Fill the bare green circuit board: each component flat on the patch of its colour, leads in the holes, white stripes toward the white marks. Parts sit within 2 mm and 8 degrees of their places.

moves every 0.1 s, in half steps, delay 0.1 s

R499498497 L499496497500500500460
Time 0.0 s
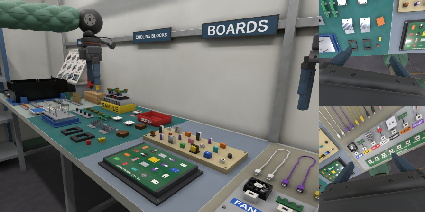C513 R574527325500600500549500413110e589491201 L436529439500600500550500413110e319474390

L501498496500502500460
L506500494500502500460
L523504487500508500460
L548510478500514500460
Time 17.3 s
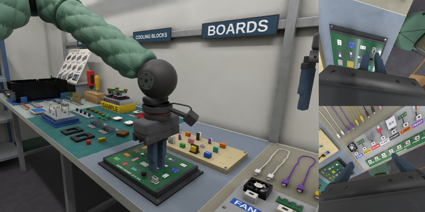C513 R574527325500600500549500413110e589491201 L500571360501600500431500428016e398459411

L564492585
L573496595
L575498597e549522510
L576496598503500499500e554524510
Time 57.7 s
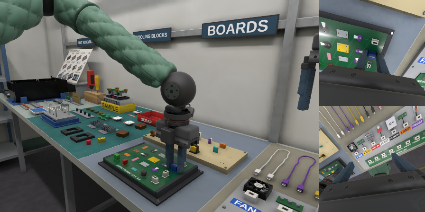C513 R574527325500600500549500413110e589491201 L511578371500600500572500431027e409458410

L516466514500518500500
L541476535500542500500
L565490556500566500493
L581498572500582500500
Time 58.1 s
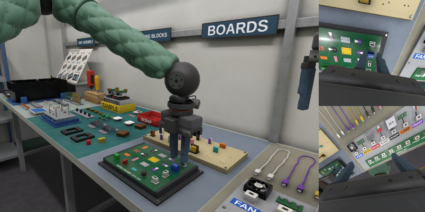C513 R574527325500600500549500413110e589491201 L515572375500600500561500421027e409459411

L588498577500588500500
L591496580503592499500
L592496578503594499500
L592496578501594498500e575556511
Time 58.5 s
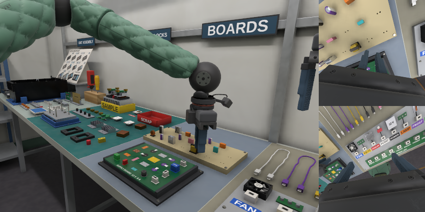C513 R574527325500600500549500413110e589491201 L533573391499600499504500400020e419466414

L591500580501594498500
L579504571501582498500
L560508552501562498500
L533508528503536499500
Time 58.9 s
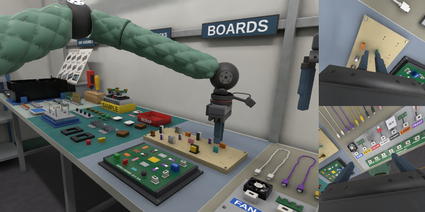C513 R574527325500600500549500413110e589491201 L551573408500600499444499417020e431476415

L514506509503516499500
L503502499
L499500497
hold
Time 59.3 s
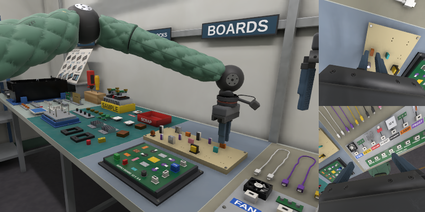C513 R574527325500600500549500413110e589490201 L556575412500600500431500428020e435478415

hold
L499504497
L499508497
L499514497
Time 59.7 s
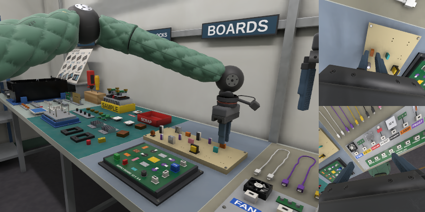C513 R574527325500600500549500413110e589491201 L556576412500600500431500428020e435479415

L499514497
L499512497
L499506497
hold
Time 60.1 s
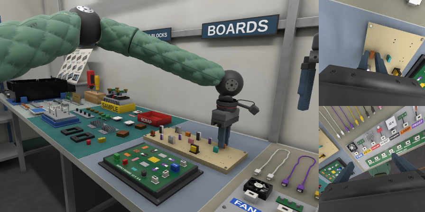C513 R574527325500600500549500413110e589490201 L556579412500600500431500428020e436480415

L499498497
L499496497500500500480
hold
hold
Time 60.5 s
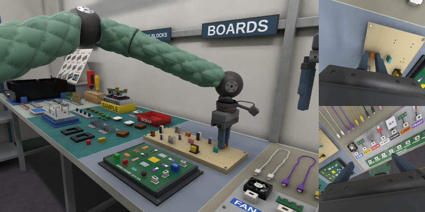C513 R574527325500600500549500413110e589490201 L556580412500600500431500428012e436480415

hold
hold
hold
L499488497
L499478497
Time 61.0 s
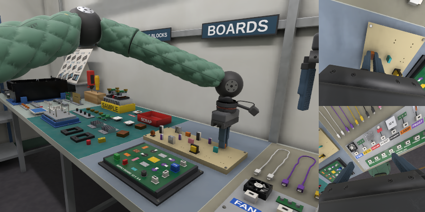C513 R574527325500600500549500413110e589490201 L556580412500600500431500428009e436480415

L495458496
L487446495
L460454488
L430474482
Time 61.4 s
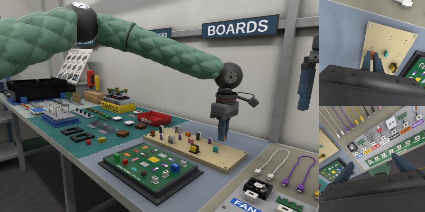C513 R574527325500600500549500413110e589490201 L554572411500600500431500428009e433477415

L400486477e421506520
L383492473e406514523
L375496470e398518520
L371498469e393520516
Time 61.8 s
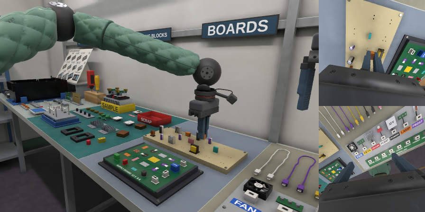C513 R574527325500600500549500413110e589491201 L533570406501600500431501428009e415476418

L373498469e392530514
L375498470
L375498470
L373498469
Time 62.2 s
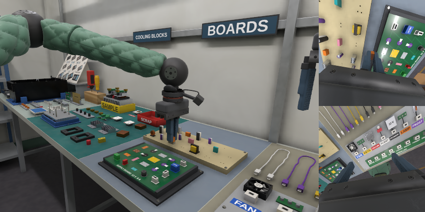C513 R574527325500600500549500413110e589491201 L507570400501600500431501428009e389482421

L375498470e384574500
L379502471e385592497
L402514477
L426522481
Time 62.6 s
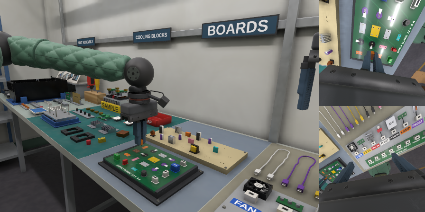C513 R574527325500600500549500413110e589491201 L485570395501600500431501428009e362498421

L460522488
L483518494
L496510499
L498504499
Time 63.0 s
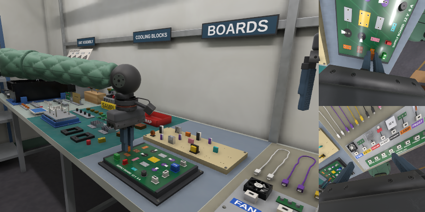C513 R574527325500600500549500413110e589491201 L475576393500600500431500428009e352508419

hold
hold
hold
hold
L499500496
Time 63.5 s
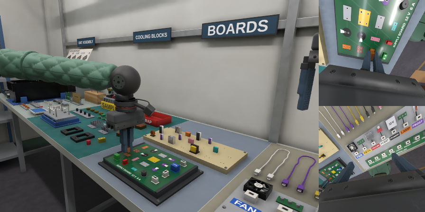C513 R574527325500600500549500413110e589491201 L475576393500600500431500427009e352509419

L499504496
L499506497
L498506499
L499506497
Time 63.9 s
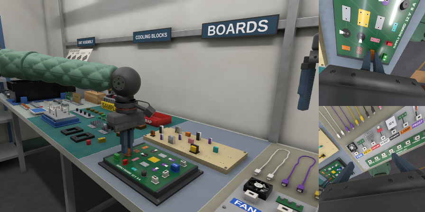C513 R574527325500600500549500413110e589491201 L475577393500600500431500428009e352509419

L499504497
hold
hold
L499498497500500500510
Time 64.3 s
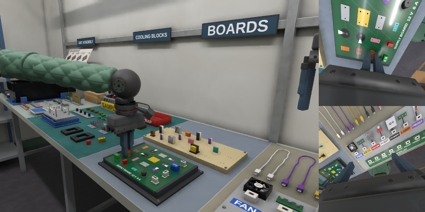C513 R574527325500600500549500413110e589491201 L475579393500600500431500428009e352509419

L499498497500500500508
hold
hold
L499492497
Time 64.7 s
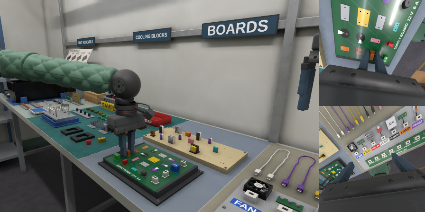C513 R574527325500600500549500413110e589491201 L475579393500600500431500428017e352509419

L499482497
L501470498
L500456500
L514458509
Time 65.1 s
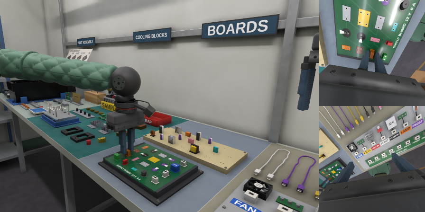C513 R574527325500600500549500413110e589491201 L475576393500600500431500428017e352508419

L533472526
L560488548500500500503e568440511
L583496566e587430513
L596496577e606426511
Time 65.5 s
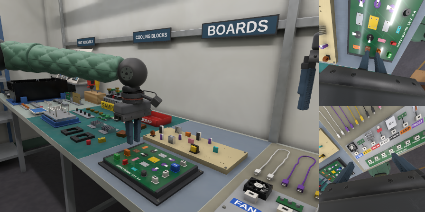C513 R574527325500600500549500413110e589491201 L482571398500600500431500428017e358501420

L599496580e616432508
L602496584e618444507
L602496584e621456503
L603496582e622468502
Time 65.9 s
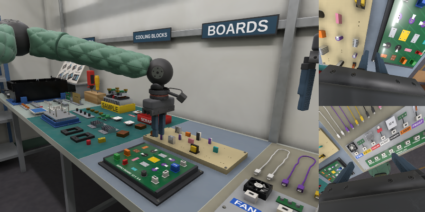C513 R574527325500600500549500413110e589491201 L502571415499600499431499428020e378488422

L601498581503500499500e623480500
L589504573
L571512558
L545516536e576494494
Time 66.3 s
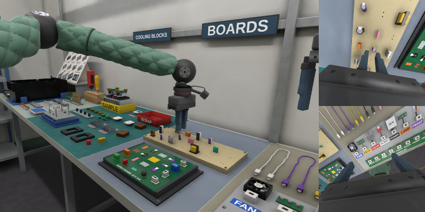C513 R574527325500600500549500413110e589491201 L523571432499600499431499428020e400482422

L523516519e556486492
L505508504e534488493
L498502499
hold
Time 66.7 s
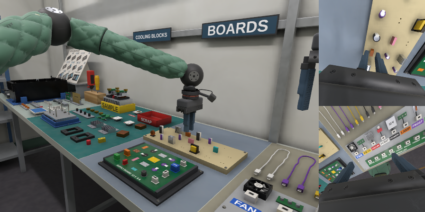C513 R574527325500600500549500413110e589491201 L529575437500600500431500428020e409479420

hold
L499498497
hold
hold
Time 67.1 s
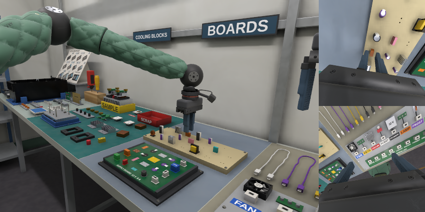C513 R574527325500600500549500413110e589491201 L529576437500600500431500428020e409479420

L499496497
hold
L499502497
L499508497
L499514497
L499514497
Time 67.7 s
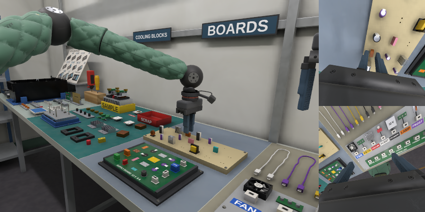C513 R574527325500600500549500413110e589491201 L529577437500600500431500428020e409480420

L499510497
L499506497
hold
hold
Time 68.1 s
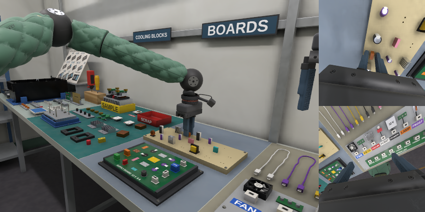C513 R574527325500600500549500413110e589491201 L529580437500600500431500428020e410481421

L499496497500500500480
hold
hold
hold
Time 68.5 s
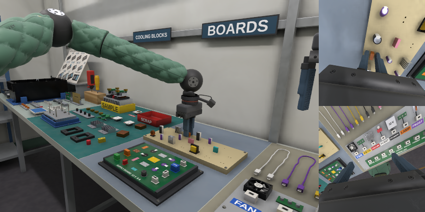C513 R574527325500600500549500413110e589491201 L529580437500600500431500428010e410481421

hold
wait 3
L499488497
L499476497
L497458497500498500500
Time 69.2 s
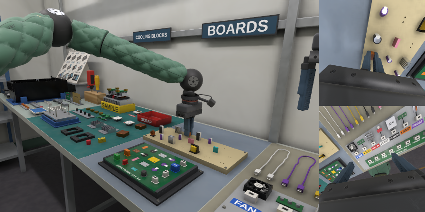C513 R574527325500600500549500413110e589491201 L529579437500600500431500428009e410481421

L490446492500490500500
L470454477500468500500
L448472459500444500500
L428488446500422500500
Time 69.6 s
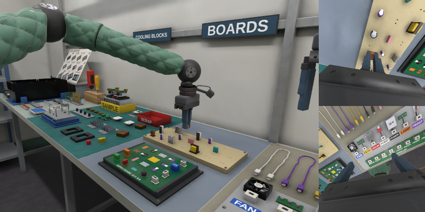C513 R574527325500600500549500413110e589491201 L525571435500600500443500418009e405477420

L416492436500408500500
L409496431499402502500
L408496429499400502500
L408500430499400502500e430504495
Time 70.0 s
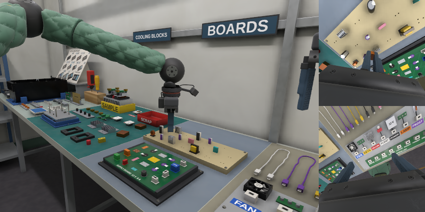C513 R574527325500600500549500413110e589491201 L508570422501600500504500400009e389474418

L409502431499400502500e427514496
L425510443497416501500e446514496
L442518455500436500500e467512497
L465522473500462500500
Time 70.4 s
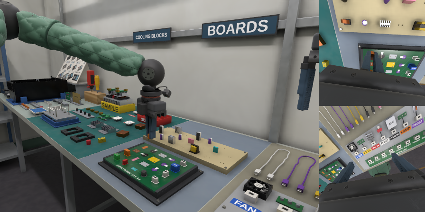C513 R574527325500600500549500413110e589491201 L491572409500600500564500423009e372476416

L487518489500484500500
L497512497
L499504497
hold
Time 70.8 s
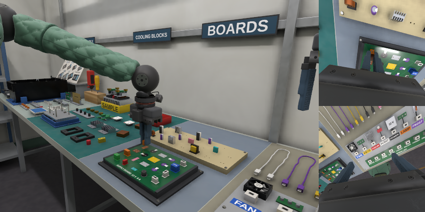C513 R574527325500600500549500413110e589491201 L488576407500600500572500431009e369478416

hold
L499496497
hold
L499500497
L499502497
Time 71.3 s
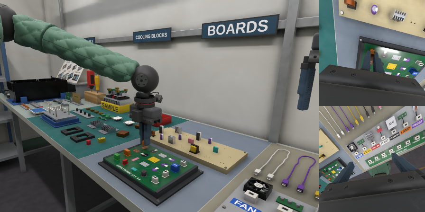C513 R574527325500600500549500413110e589491201 L488576407500600500572500431009e369478416

L499504497
L499506497
L499506497
L499504497
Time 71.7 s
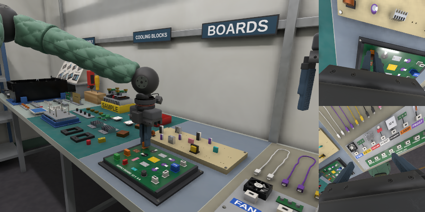C513 R574527325500600500549500413110e589491201 L488578407500600500572500431009e369478417

L499502497
hold
hold
L499498497500500500510
L499498497500500500508
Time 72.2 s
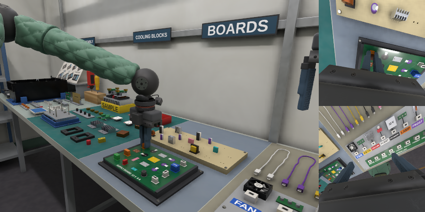C513 R574527325500600500549500413110e589491201 L488579407500600500572500431009e370478417

hold
hold
L499494497
L499486497
